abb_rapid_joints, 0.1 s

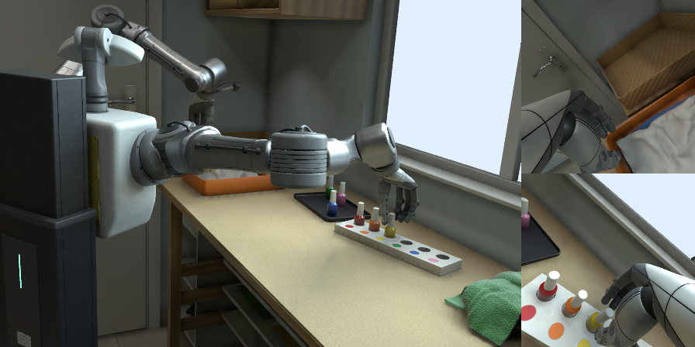R joints 108 132 -117 124 70 -53 43, 417 -654 75, 0 0 -100, 92 -39 0, 36, tips 14 24 134, 25 76 136, 6 76 135, -12 77 131. L joints 130 39 -105 112 107 -86 144, 571 37 167, -5 -9 -99, -54 -84 11, 28, tips 15 -28 134, 25 -72 135, 6 -73 136, -11 -73 131. Torso joints 527. Base. Camera -917 -1008 517, 85 47 -25, 50 -87 5
T_ROB_R: MoveAbsJ [108.3,132.1,-117.0,124.3,70.3,-52.8,42.6], vmax, fine, tool0;
T_ROB_R: g_MoveTo 35.9;
T_ROB_R: Set_thumb [14.2,24.1,134.4];
T_ROB_R: Set_index [24.7,76.2,135.9];
T_ROB_R: Set_middle [6.2,76.3,135.4];
T_ROB_R: Set_ring [-11.5,77.2,131.3];
T_ROB_L: MoveAbsJ [129.9,39.0,-104.9,112.2,107.4,-85.9,144.1], vmax, fine, tool0;
T_ROB_L: g_MoveTo 28.0;
T_ROB_L: Set_thumb [14.9,-28.4,134.2];
T_ROB_L: Set_index [24.9,-72.4,135.4];
T_ROB_L: Set_middle [6.3,-72.8,135.5];
T_ROB_L: Set_ring [-11.3,-73.0,131.4];
Set_torso [526.8];
Set_base [0.0,0.0,0.0];

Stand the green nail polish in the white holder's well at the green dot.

T_ROB_R: MoveAbsJ [108.4,131.9,-113.2,124.1,73.3,-56.0,41.3], vmax, fine, tool0;
T_ROB_R: g_MoveTo 35.8;
T_ROB_R: Set_thumb [14.7,24.1,134.4];
T_ROB_R: Set_middle [6.1,76.4,135.4];
T_ROB_R: Set_ring [-11.5,77.4,131.3];
T_ROB_L: Set_thumb [14.7,-28.2,134.3];
T_ROB_L: Set_index [24.9,-72.6,135.4];
T_ROB_L: Set_middle [6.3,-72.7,135.6];
T_ROB_L: Set_ring [-11.3,-73.1,131.3];
